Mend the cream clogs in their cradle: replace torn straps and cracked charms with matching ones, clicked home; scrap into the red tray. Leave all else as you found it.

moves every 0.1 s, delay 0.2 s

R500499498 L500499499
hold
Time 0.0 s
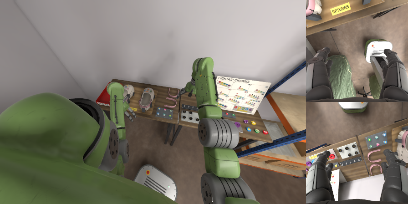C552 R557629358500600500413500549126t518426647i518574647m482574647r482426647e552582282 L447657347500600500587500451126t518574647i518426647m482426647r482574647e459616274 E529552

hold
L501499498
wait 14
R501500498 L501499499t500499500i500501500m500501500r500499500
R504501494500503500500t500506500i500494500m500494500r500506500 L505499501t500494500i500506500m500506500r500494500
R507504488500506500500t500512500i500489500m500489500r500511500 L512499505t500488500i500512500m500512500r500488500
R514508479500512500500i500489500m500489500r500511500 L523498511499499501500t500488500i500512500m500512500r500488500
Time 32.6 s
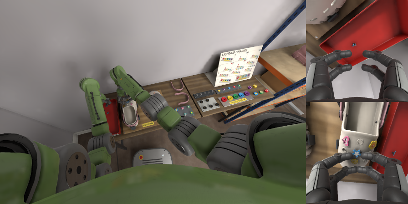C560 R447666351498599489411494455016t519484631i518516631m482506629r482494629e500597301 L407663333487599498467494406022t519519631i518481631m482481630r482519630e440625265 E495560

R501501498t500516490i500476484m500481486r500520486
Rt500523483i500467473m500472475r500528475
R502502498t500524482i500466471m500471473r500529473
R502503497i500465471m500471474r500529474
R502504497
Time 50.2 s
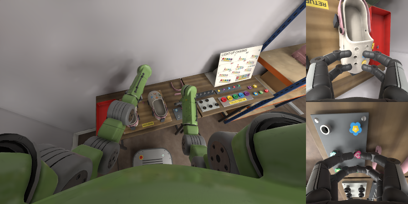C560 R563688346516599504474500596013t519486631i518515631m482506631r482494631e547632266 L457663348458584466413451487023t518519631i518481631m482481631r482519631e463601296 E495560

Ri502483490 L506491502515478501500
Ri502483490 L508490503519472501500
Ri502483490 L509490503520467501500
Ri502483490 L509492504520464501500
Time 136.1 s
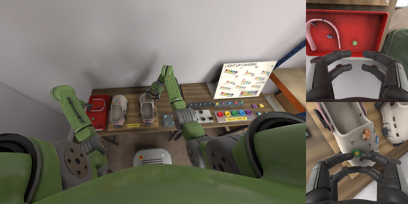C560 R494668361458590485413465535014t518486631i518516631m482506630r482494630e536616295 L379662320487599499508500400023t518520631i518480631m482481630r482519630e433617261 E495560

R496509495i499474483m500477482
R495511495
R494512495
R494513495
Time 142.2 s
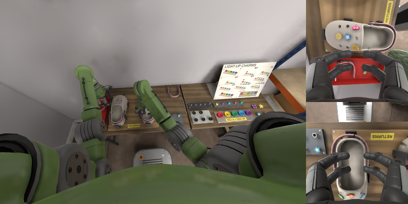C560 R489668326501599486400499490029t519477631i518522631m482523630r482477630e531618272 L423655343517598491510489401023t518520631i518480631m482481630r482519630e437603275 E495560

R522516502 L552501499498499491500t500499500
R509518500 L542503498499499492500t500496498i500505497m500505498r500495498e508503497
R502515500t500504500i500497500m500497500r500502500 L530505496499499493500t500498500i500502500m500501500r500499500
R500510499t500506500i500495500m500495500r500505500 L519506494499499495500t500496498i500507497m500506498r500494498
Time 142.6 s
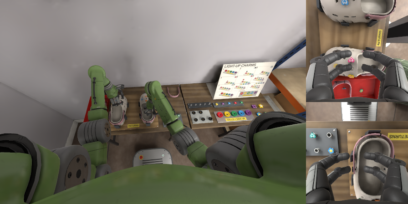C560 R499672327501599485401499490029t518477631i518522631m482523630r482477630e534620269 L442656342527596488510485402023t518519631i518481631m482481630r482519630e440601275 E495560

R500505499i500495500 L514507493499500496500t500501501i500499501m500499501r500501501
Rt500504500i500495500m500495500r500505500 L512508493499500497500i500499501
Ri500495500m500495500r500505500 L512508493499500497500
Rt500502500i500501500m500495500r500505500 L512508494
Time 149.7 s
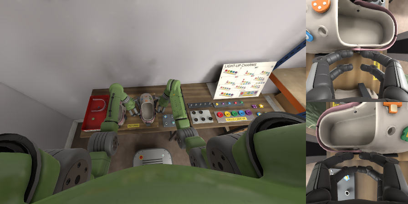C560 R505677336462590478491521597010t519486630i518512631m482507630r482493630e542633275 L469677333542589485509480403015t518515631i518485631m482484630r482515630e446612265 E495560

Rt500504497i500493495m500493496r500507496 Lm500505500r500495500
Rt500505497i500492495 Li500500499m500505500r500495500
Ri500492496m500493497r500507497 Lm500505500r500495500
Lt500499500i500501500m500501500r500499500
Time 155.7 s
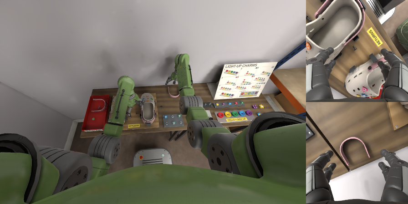C561 R544666389499600500405499532115t519434647i518566646m482566647r482434647e546608312 L467661330503600491433496426116t518566647i518434647m482435647r482565647e452608260 E495560

R500519501501485500500 L512495498498514498500
R499518500500487500500 L513498497498514498500m500495500
R500513499500490499500e499497501 L514499497498514499500m500491499
R501508499501493499500 L516501498498514499500m500486498
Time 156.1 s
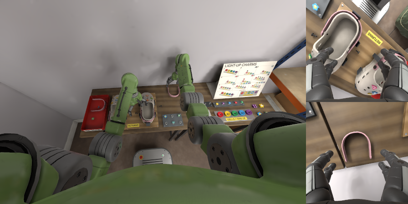C560 R545671391500600500401500510115t519434647i518566646m482566647r482434647e546608314 L471657330503599490422496438116t518566647i518434647m482441648r482565647e452606262 E495560

R501504499501497500500 L515503498498514499500m500496499
L513504498499513498500m500500499
L512503499499512498500m500502500
L512503499499512498500
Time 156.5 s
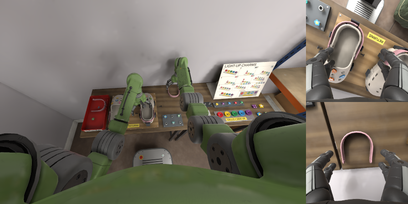C560 R545676391500600500400500500115t519434647i518566646m482566647r482434647e545608314 L476658329502599487411496455116t518566647i518434647m482432647r482565647e454607264 E495560

L512504499499513498500
R500499498 L513504499499513498500
L513503499499512498500
L512503498499511498500
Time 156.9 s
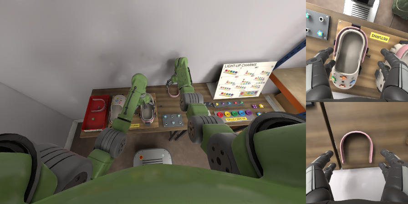C560 R545676391500600501400500500115t519434647i518566646m482566647r482434647e546609314 L482660329502599485404498472116t518566647i518434647m482434647r482565647e456607266 E495560

L508502498499509499500
L505501499500506499500
L502500499
hold
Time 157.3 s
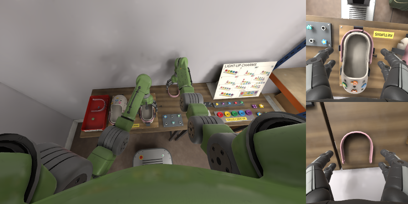C560 R545676391500600501400500500115t519434647i518566646m482566647r482434647e545609313 L487662329501598482401499488116t518566647i518434647m482434647r482565647e458608268 E495560

hold
hold
R500499499
hold
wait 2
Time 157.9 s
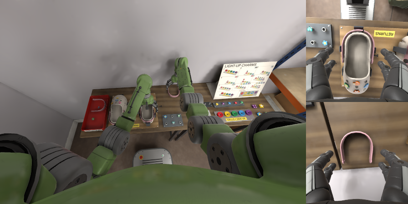C560 R545676391500600501400500500115t519434647i518566646m482566647r482434647e545609313 L487662329502598483400500490116t518566647i518434647m482434647r482565647e458608268 E495560

hold
hold
R499498498 L499499498
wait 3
R500501498 L499501499
R500504498 L499503499
R500510498 L499508499500501500500
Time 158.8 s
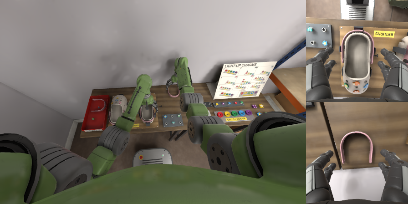C560 R545676391500600501400500500115t519434647i518566646m482566647r482434647e545609313 L487662329502598483400500490116t518566647i518434647m482434647r482565647e458608268 E495560

R500514499500499500500e500499502 L499512500e501511503
R500517499 L499517500500501500500
R500517499t500506500i500497500m500497500r500503500 L499519499t500497500i500502500m500503500r500497500
R500514498500500500500t500508500i500491500m500492500r500508500 L499516499t500492500i500508500m500508500r500495500
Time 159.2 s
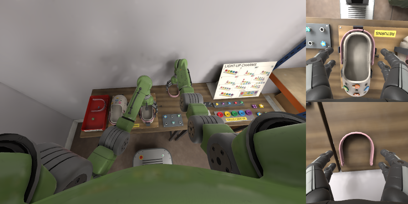C560 R545679391500600500400500499115t519434647i518566646m482566647r482434647e545609314 L487665329502598483400500491116t518566647i518434647m482434647r482565647e458610268 E495560

R500510498i500489500m500489500r500511500 L499511499t500491500i500510500m500505500
R500506498t500502500i500495500m500495500r500505500 L499506499t500497500i500504500m500505500r500495500
Rt500498500i500499500m500501500r500499500 Lt500503500m500505500r500495500
Rt500501501i500492501m500492501r500509501 Lt500502501i500504501m500504501r500496501
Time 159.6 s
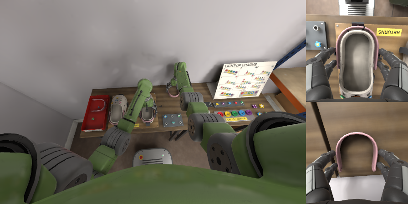C560 R545686391500600500400500499101t519441647i518558646m482559646r482441646e545608315 L487671329501598482400500492102t518559647i518441647m482440647r482561647e458614268 E495560

Rt500508502i500482502m500483502r500518502 Lt500495501i500514501m500512501r500488501
Rt500514502i500476501m500476501r500525501 L500500499t500487502i500523501m500521502r500480502
Rr500525501 Lt500486501i500525501m500523501r500477501
R499496499 L499497498
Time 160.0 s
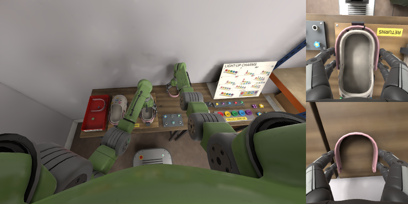C560 R545686391500600500400500499099t519441647i518556647m482557647r482441646e545609315 L487672329502598482400500492103t518559647i518441647m482442647r482559647e458614268 E495560

R499492499r500525501 L498494498
R499484498 L499487497
R499476497 L499481496i500522500m500522501r500477501
R496470493 L496474496500499500500
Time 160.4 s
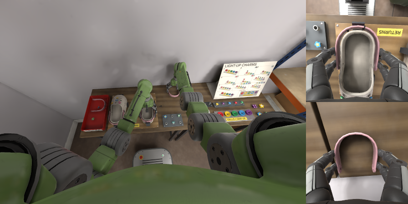C561 R545685391500600500400500499098t519441648i518555647m482556647r482441646e545609314 L487671329502598483400500492099t518558648i518443647m482443647r482558647e458614268 E495560

R491468487 L490472497500496501500
R484470478 L478473498501492501500
R478472470499499500500 L466477499501487501500
R472474462 L454482502501483501500
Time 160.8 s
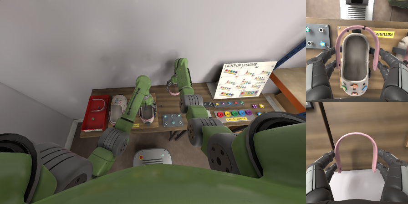C560 R543673388500600501400500499098t519441648i518555647m482556647r482441646e544612308 L484660328501599483401499488099t518559647i518443647m482443647r482558647e456607266 E495560

R469475459499498500500 L447487507501480501500
R468476458 L444491512502478501500e486499504
R469478458499499500500 L445493517502478501500
R469481456499499500500 L445494518501478501500
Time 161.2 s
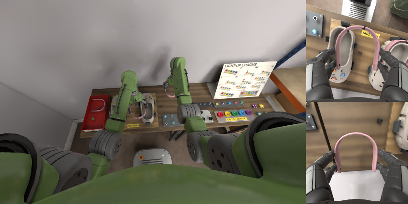C560 R532662373500600501400500497098t519441648i518555647m482556647r482441646e540616296 L465653331505599486407499463099t518559647i518443647m482443647r482558647e450604264 E495560

R471486454 L445496515501478501500
R472490452499498500500 L443497511501478501500
R473494450 L442499505501478501500
R472497450498498500500 L442500500501478501500
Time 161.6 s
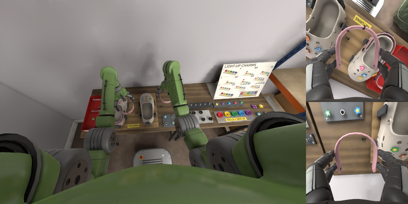C560 R521656357500600501400500496098t519441648i518555647m482556647r482441646e538617284 L445652337508599489421500439099t518559647i518443647m482443647r482558647e445604268 E495560

R471500452 L443503497501478501500e481505504
R467503460 L444506492501478501500
R462506468499499500500 L445510487501478500500
R459510479 L448513482500478500500
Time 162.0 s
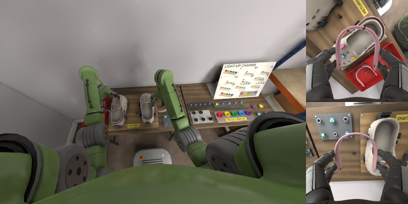C560 R510654337500600501400500494098t519441648i518555647m482556647r482441646e537619270 L421652338511599493444500417099t518559647i518443647m482443647r482558647e438603271 E495560

R460513487499498500500 L450517477500478499500
R468514493 L453522475500478499500
R478513496 L457526474500479499500
R490510497 L464530475499481500500
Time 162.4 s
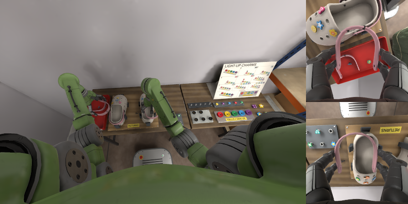C560 R491658327501600500400501492098t519441648i518555647m482556647r482441646e532623269 L396659330515599498477501403099t518559647i518443647m482443647r482558647e429607267 E495560

R498506498 L472532479499484500500
R501503499 L482534485499489500500
Re505480494 L490533490500493500500e496518497
Re505479494 L497530495
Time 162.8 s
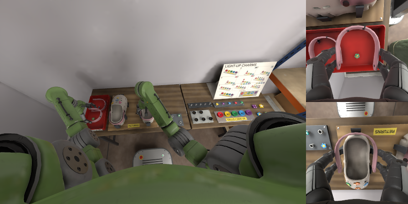C560 R487662327501600500400501492098t519441648i518555647m482556647r482441646e531625269 L382672321518598500503500400099t518559647i518443647m482443647r482558647e424612265 E495560

L500526499500499501500t500491501i500516501m500516501r500482501
L501518500t500497501i500505501m500505501r500494501
L501510499t500501500i500499500m500499500r500501500
L502504499t500501500i500499500m500499500r500501500
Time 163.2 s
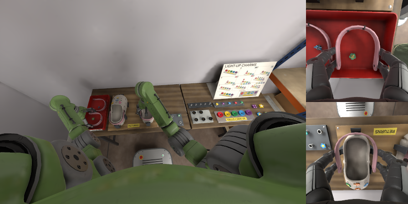C560 R487662327500600500400500492098t519441648i518555647m482556647r482441646e531625269 L380684319518598501508499400100t518559647i518443647m482443647r482558647e424617265 E495560

Lt500502500i500498500m500498500r500502500
Lt500502500i500498500m500498500r500502500
Lt500503500i500497500m500497500r500503500
Li500497500r500502500
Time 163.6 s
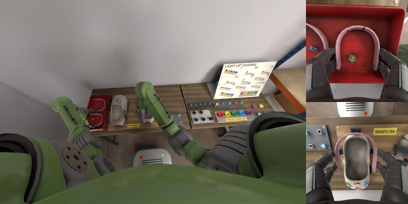C560 R487662327500600500400500492098t519441648i518555647m482556647r482441646e531625269 L380686319517598501508500400105t518561647i518441647m482440647r482561647e424618265 E495560

Lm500498500
Li500498500m500498500
Lt500500499
hold
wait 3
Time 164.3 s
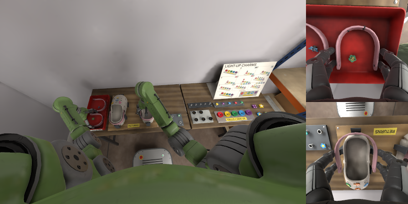C560 R487662327500600500400500492098t519441648i518555647m482556647r482441646e531625269 L380686319517598501508500400111t518564646i518437647m482437647r482563647e424618265 E495560

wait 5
R503500499 L502499500
hold
hold
hold
R501502499500501500500t500512500r500526501 L501492499
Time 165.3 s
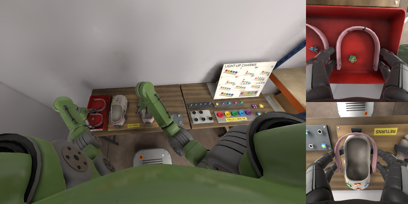C560 R488662327500600500400500492098t519441648i518555647m482556647r482441646e532625269 L381686320517598501508500400111t518564646i518437647m482437647r482563647e424618265 E495560

R500504499 L501484499
R500508500500502500500 L501471499
R501510500e501503498 L501461499e500493501
R501512499e502505497 L501457499e499483501
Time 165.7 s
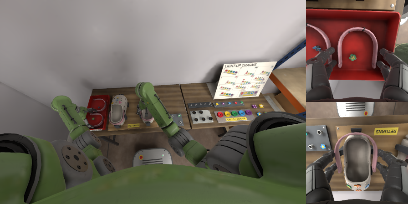C560 R488664327501600499400501493098t519441647i518555647m482556647r482441647e532626269 L381682319517598501508500400111t518564646i518437647m482437647r482563647e424617264 E495560

R501513498e502505497 L502460500t500496500i500501500m500502500r500497500e498486502
R501511499 L508469505t500491500i500507500m500507500r500492500
R501509499t500509501i500484501m500484501r500520502 L516480511500500500500t500488500i500511500m500511500r500488500
R501505500t500503501i500495501m500495501r500507501 L525486520t500490500i500511500m500511500r500488500
